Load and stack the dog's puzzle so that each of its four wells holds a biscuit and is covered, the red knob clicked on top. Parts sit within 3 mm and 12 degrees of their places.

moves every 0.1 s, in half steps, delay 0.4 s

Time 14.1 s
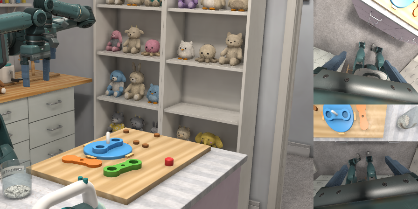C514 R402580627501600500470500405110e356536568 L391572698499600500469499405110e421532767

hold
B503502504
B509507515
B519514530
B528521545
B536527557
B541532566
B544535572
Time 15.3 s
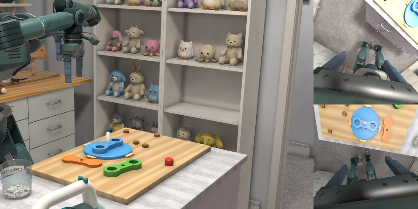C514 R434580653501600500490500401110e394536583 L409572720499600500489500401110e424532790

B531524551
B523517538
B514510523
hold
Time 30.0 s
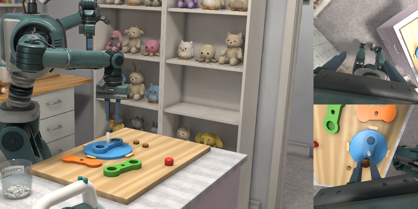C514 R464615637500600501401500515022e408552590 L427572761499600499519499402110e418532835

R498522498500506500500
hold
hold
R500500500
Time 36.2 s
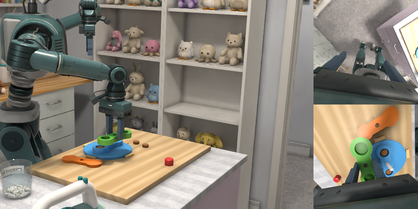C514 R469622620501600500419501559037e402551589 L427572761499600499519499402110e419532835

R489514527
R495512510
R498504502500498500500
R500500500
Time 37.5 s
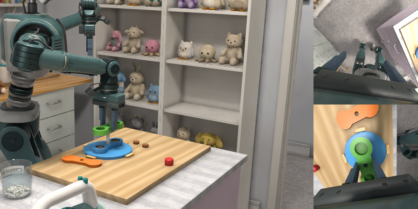C514 R462621638500600500413500549037e406552590 L427572761499600499519499402110e418532835

R500534500
R500530500
R500522500
R500516500
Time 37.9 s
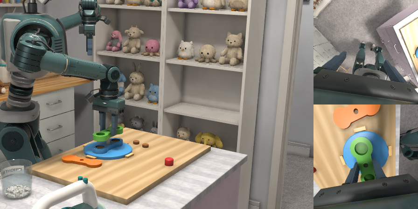C514 R463627638500600500413500549037e407552590 L427572761499600499519499402110e418532835

R500510500
hold
hold
R500502500500500500510
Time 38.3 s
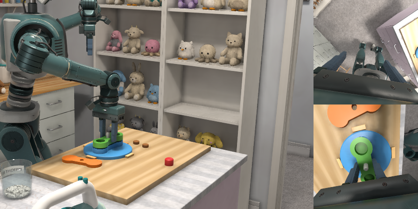C514 R462633638500600500413500549037e409553591 L427572761499600499519499402110e418532835

hold
hold
hold
R500492500
R500476500
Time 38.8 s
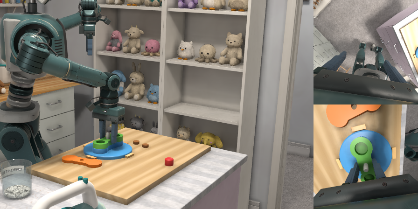C514 R463633638500600500413500549040e410553591 L427572761499600499519499402110e418532835

R502452502500502500500
R506428506500504500500
R515428517500506500494
R530446530500508500500
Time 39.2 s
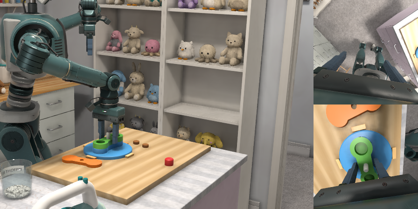C514 R463633638500600500413500549047e410553591 L427572761499600499519499402110e418532835

R548478543500508500500
R559516555500508500500e587514529
R563546559498508500500e592516537
R563562557498510500500e590520545
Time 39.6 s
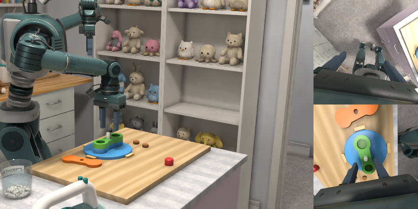C514 R464620640500600500414500552045e408552590 L426572761499600499519499402110e419532835

R555568551500510500500e576522544
R546566544500508500500e562522541
R534556534500506498500e544524534
R521540521500504498500
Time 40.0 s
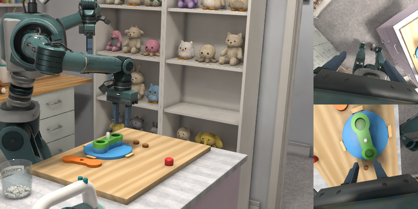C514 R475622650500600500418500557041e424555596 L427572761499600499519499402110e419532835

R512524509
hold
hold
R498500500
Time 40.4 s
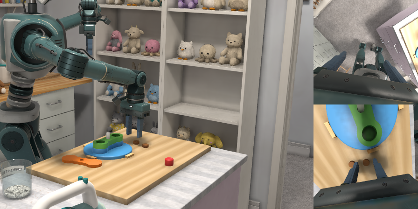C514 R485635660499600500421500562041e438560605 L427572761499600499519499402110e418532835

hold
hold
R500500500
hold
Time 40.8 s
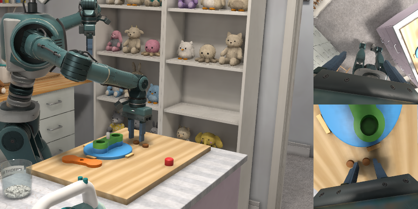C514 R487638661500600500422500562041e440561606 L427572761499600499519499402110e419532835

hold
R500506502
R502512502500500500490
R502514502
R500512500
hold
R500502500
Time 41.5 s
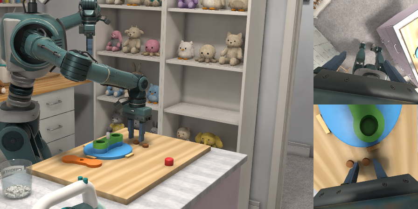C514 R487638661500600500422500562041e440561606 L427572761499600499519499402110e419532835

hold
R500500500500500500488
R500500500
hold
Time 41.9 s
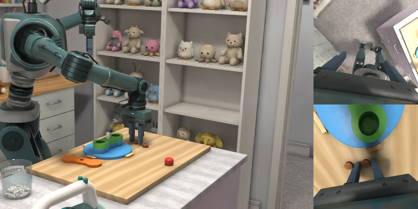C514 R487641661500600500422500562031e440562607 L427572761499600499519499402110e419532835

hold
hold
hold
R500484500500502500500
R498466500500504500500
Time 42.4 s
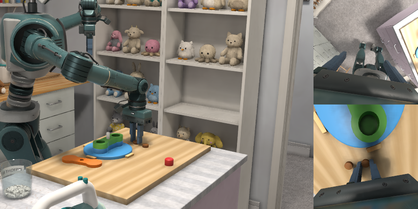C514 R487641661500600500422500562022e440562607 L427572761499600499519499402110e419532835

R492442494500508500500
R481428485500512500500
R459430472500514500500
R438448459500514502500
R430474452500514502500
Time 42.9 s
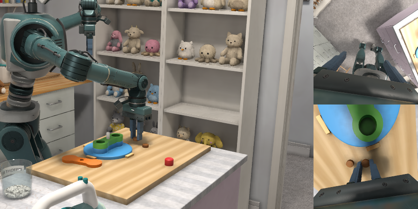C514 R486636661500600500423500564022e440561606 L427572761499600499519499402110e419532835

R436496455500512500500
R454510467500508500500
R473514481500506502500
R488510493
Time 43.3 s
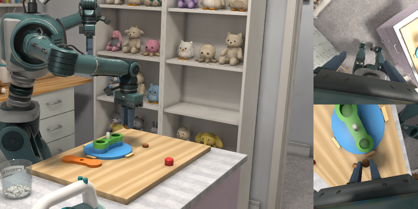C514 R477623654500600500430500571022e430556599 L427572761499600499519499402110e419532835

hold
hold
hold
hold
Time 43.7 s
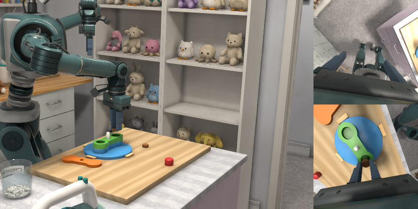C514 R468625648500600500434500575022e419554594 L427572761499600499519499402110e419532835

R500508498
R500516498
R500522498
R500520500
R500516500
R500510500500500500510
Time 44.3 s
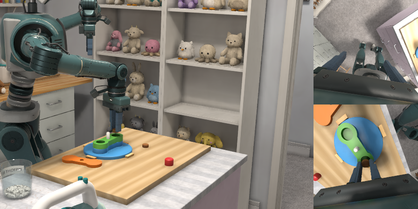C514 R468626648499600500434500575022e419555594 L427572761499600499519499402110e419532835

hold
R500502500
hold
hold
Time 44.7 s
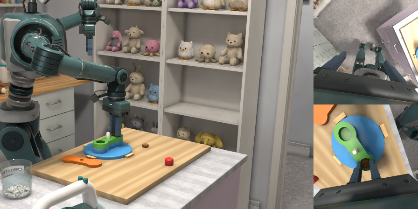C514 R468630648500600500434500575022e420555594 L427572761499600499519499402110e419532835

hold
R504490500500502500500
R512478503500504500500
R536482506500512500500
R560498509500520500510
R581518512500528500500
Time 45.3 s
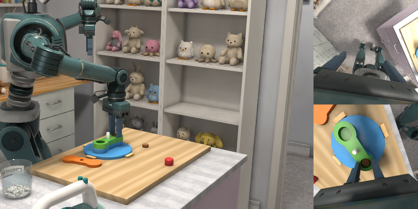C514 R468630648500600500434500575032e420555594 L427572761499600499519499402110e419532835

R589530515500530500500e570510540
R583538514500530498500e562512539
R571538512500526498500
R548534507500518498500
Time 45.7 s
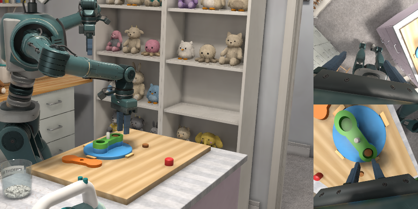C514 R477628649500600500443500582038e424556596 L427572761499600499519499402110e419532835

R528524503500512498500
R510514503
R502504500
R500500500
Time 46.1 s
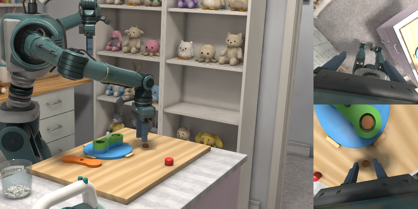C514 R493636652499600500460499592042e437559604 L427572761499600499519499402110e418532835

hold
hold
R500506500
R502512502500500500490
R502514502
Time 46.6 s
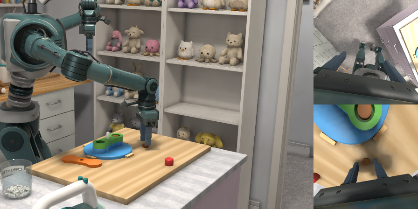C514 R496638652500600500464500593042e440561606 L427572761499600499519499402110e418532835

R500512500
hold
hold
hold
R500500500500500500488
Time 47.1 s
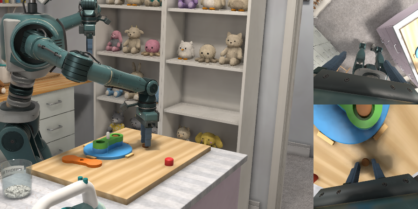C514 R496640653500600500463500593032e441562607 L427572761499600499519499402110e418532835

hold
hold
hold
hold
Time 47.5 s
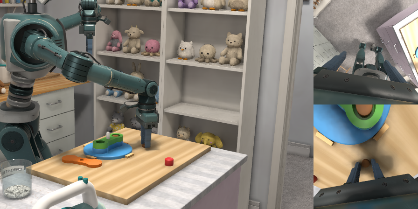C514 R496641653500600500464500593032e441562607 L427572761499600499519499402110e418532835

hold
R500482500500502500500
R494462496500506500500
R477438485500514500500
R455424474500522502500
R438422463500526500500
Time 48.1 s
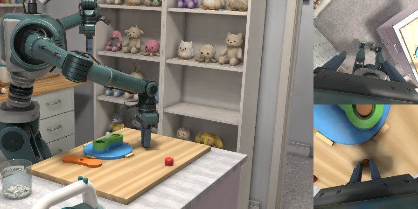C514 R496641653500600500464500593022e441562607 L427572761499600499519499402110e418532835

R426430454500528500500
R417442448500528502500
R413452445500528502500
R407472443500528502500
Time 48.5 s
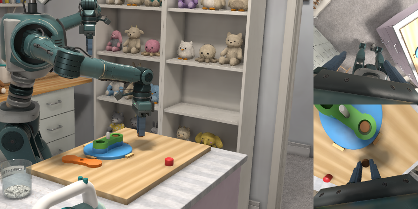C514 R490627649500600500475500597022e435558602 L427572761499600499519499402110e419532835

R409492443500526502500
R422522452500524502500
R444548465500522500500
R469552480500516500500e472500497
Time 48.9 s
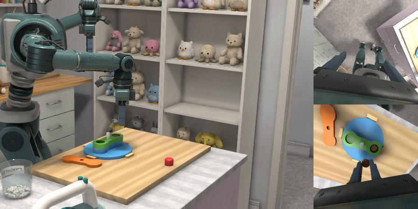C514 R472616638501600500495500600022e416553592 L427572761499600499519499402110e418532835

R488540491500510502500
R498522498
R498508500500502500500
R500500500
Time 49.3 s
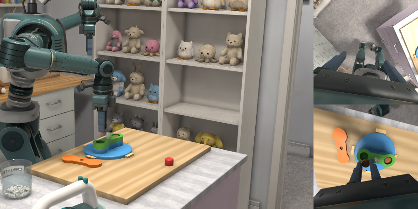C514 R457621629500600500512500599022e397550589 L427572761499600499519499402110e418532835

hold
hold
R500506500
R500514498
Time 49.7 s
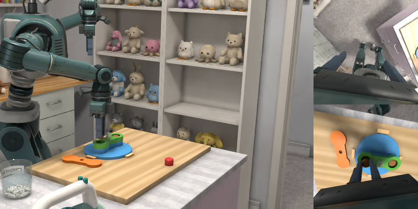C514 R457625628500600500515500599022e396550589 L427572761499600499519499402110e418532835

R500520498
R500520500
R500516500
R500510500500500500510
hold
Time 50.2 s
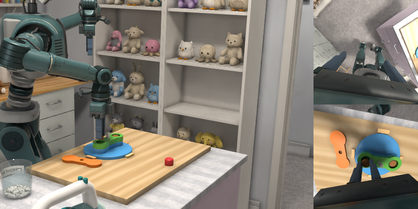C514 R457627628500600500515500599022e396550589 L427572761499600499519499402110e418532835

hold
hold
hold
hold
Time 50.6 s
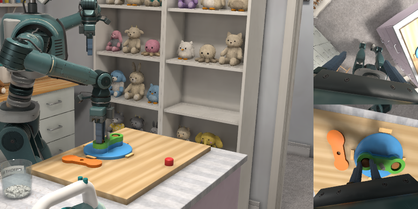C514 R457630628500600500515500599025e397550589 L427572761499600499519499402110e419532835

R498486498
R494476492500504500500
R483478473500508500500
R468490452500512500515
R457508434500516500500
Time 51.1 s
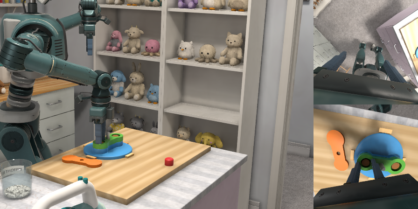C514 R457630628500600500515500599032e397550589 L427572761499600499519499402110e419532835

R454528427500520500500e434490504
R457542436500518500500
R469548450500516500500
R480542469498512502500
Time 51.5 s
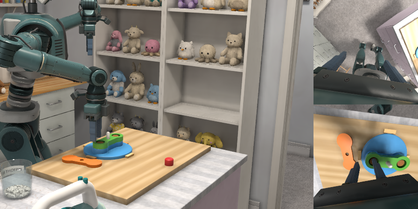C514 R452626621500600500522500598042e390549589 L427572761499600499519499402110e419532835

R491530485
R498516496500502500500
hold
hold
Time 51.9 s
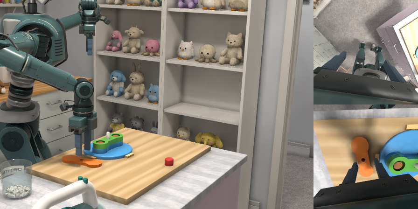C514 R444635609500600501534499594047e380547590 L427572761499600499519499402110e418532835

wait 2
R500508502
R502516502
R500520500
R500516500
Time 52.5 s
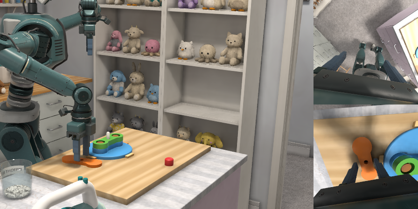C514 R444638608500600500536500593047e381546589 L427572761499600499519499402110e418532835

hold
R500502500
hold
R500500500500500500485
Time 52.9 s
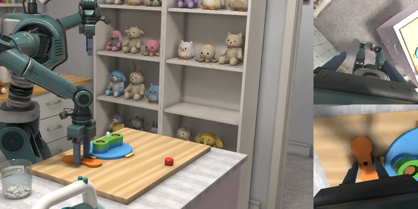C514 R444641608500600500536500593047e382547589 L427572761499600499519499402110e418532835

hold
hold
hold
hold
R500500500500500500494
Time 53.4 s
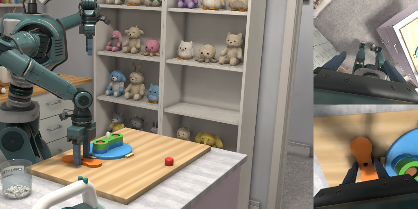C514 R444642608500600500536500593043e383547589 L427572761499600499519499402110e418532835

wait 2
R500486500500494500500
R500472500500488500500
R500460502500478500500e478498503
R502454504500468500500e476498503
R506452506500462500500e484500503
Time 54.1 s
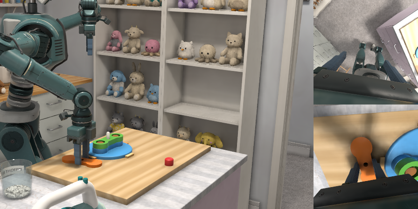C514 R444642608500600500535500594037e383547589 L427572761499600499519499402110e418532835

R506454508500462500500
R509456515500462500500
R513458521500462500500
R515464525500462500500
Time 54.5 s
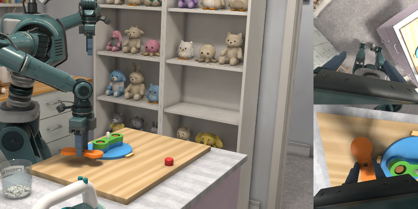C514 R444633608500600500517500599037e379546590 L427572761499600499519499402110e419532835

R518470529502462500500
R522476533502462500500
R522480537500462500500
R522486539500462500500
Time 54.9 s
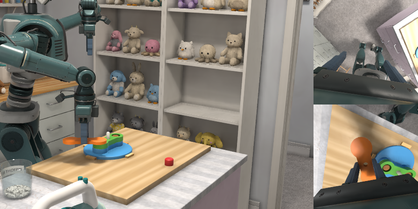C514 R446624612500600500489500599037e378546590 L427572761499600499519499402110e418532835

R524490541500462500500
R526494541500462500500
R526496541500462500500
R524500539502462500500
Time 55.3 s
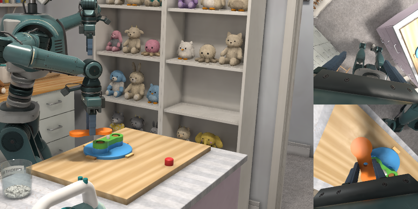C514 R451619619500600500462500593037e383546589 L427572761499600499519499402110e418532835

R524504539502462500500
R524508539500464500500
R524510539500464500500
R520512531500468500500
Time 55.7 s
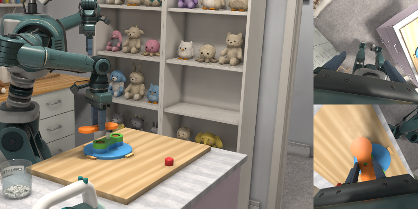C514 R456618627500600500438500578037e392548589 L427572761499600499519499402110e418532835

R515514523500474498500
R507510512500486498500
R502504506500494500500
hold
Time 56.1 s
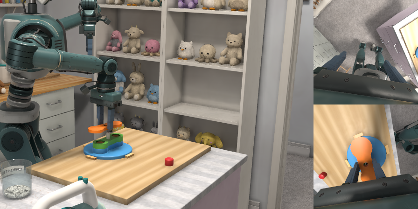C514 R461619636500600500419500559037e402550589 L427572761499600499519499402110e418532835

hold
hold
R500504498
R500510498
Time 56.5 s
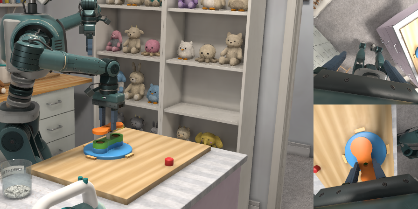C514 R462621638500600500414500551037e406552590 L427572761499600499519499402110e418532835

R498516498
R498518500
R500520500
R500524500
R500524500
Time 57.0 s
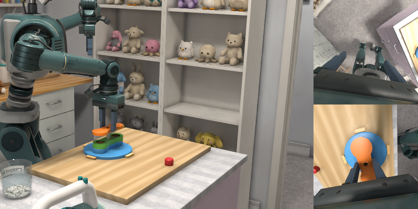C514 R462623638500600500414500551037e406552590 L427572761499600499519499402110e418532835

R500520500
R500514500
R500508500
R500504500
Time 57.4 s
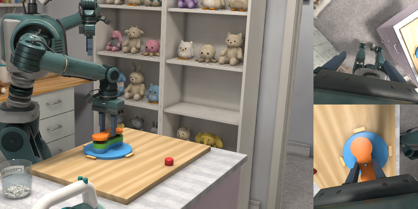C514 R462627638500600500414500551037e407552590 L427572761499600499519499402110e418532835

R500502500
hold
hold
R500502500502502500510
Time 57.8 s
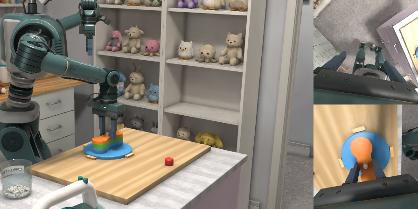C514 R462630638500600500414500551037e408553590 L427572761499600499519499402110e418532835

hold
R500502500500500500500
hold
R500490500
R500476500
R504454498
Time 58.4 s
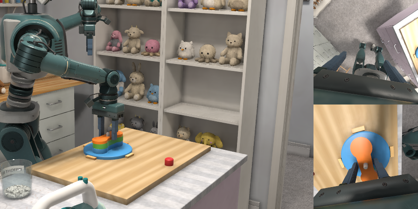C514 R462630638500600500415500552047e408553590 L427572761499600499519499402110e418532835

R512432495
R531428486500498500503
R556444473
R576470464
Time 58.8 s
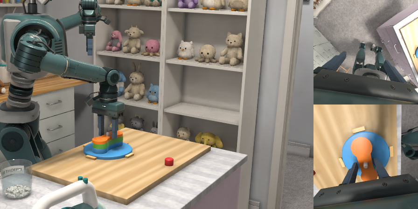C514 R462628638500600500414500552047e407552590 L427572761499600499519499402110e418532835

R588496457500498502500
R593514455500498500500e557510515
R591528455e557508519
R589536455500498498500e559508523
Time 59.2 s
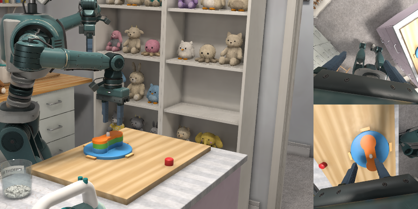C514 R468615635500600500414500551050e408552590 L426572761499600499519499402110e418532835

R588542457
R586546457498498498500
R584550458
R578550460498498500500
